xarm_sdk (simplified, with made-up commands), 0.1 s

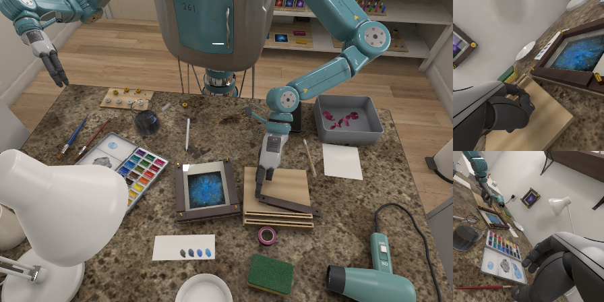R 477 -319 173, 22 26 -94, 61 72 34, 34, tips 15 23 124, 21 71 126, 5 71 125. L 528 309 15, 10 1 -99, -99 -13 -11, 0, tips 33 -78 95, 29 -110 121, 5 -40 64. Base. Camera 946 327 672, -58 -18 -80, -30 95 0
right.set_servo_cartesian([476.8, -319.1, 172.8, 159.9, 0.2, 139.7])
right.set_gripper_position(299)
right.move_thumb(15.4, 22.5, 124.4)
right.move_index(21.4, 71.4, 125.6)
right.move_middle(4.7, 71.2, 125.4)
left.set_servo_cartesian([528.3, 309.2, 15.1, -173.9, 0.0, -82.4])
left.set_gripper_position(0)
left.move_thumb(32.9, -77.8, 94.5)
left.move_index(28.8, -110.0, 121.4)
left.move_middle(5.4, -40.4, 64.2)
base.move(0.0, 0.0, 0.0)

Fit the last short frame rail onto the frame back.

right.set_servo_cartesian([476.8, -319.2, 172.9, 159.9, 0.3, 139.7])
right.set_gripper_position(304)
right.move_thumb(14.8, 22.0, 125.1)
right.move_index(21.3, 71.2, 125.8)
right.move_middle(4.7, 71.1, 125.3)
left.set_servo_cartesian([524.3, 309.3, 21.7, -174.0, 0.1, -82.4])
left.move_thumb(32.9, -77.7, 94.5)
left.move_middle(5.4, -40.4, 64.1)
base.move(-0.1, 0.2, 0.0)
